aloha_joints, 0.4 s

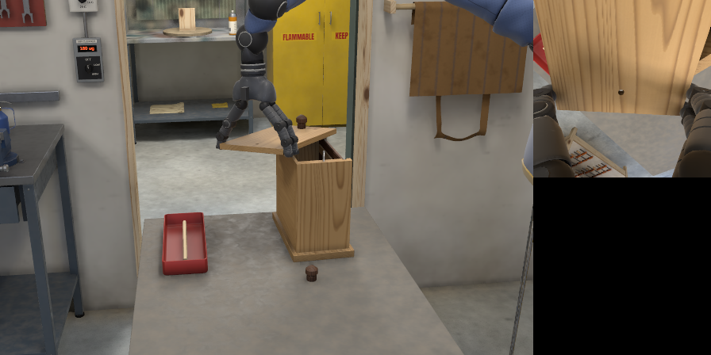R joints 119 25 -124 94 -62 28 4, 824 -104 289, -3 10 -99, -91 42 7, 152, tips 0 -102 170, 15 97 173, -15 97 173. Torso joints 792. Base. Camera 668 1509 797, 8 -94 -34, -100 -8 -1
[2.077, 0.432, -2.156, 1.647, -1.086, 0.491, 0.071, 1.00, 0.000, -0.102, 0.170, 0.015, 0.097, 0.173, -0.015, 0.097, 0.173, 0.792, 0.000, 0.000, 0.000]

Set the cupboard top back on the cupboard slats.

[2.119, 0.468, -2.139, 1.825, -1.052, 0.446, -0.066, 1.00, 0.000, -0.083, 0.178, 0.015, 0.079, 0.179, -0.015, 0.078, 0.180, 0.792, 0.000, 0.000, 0.000]
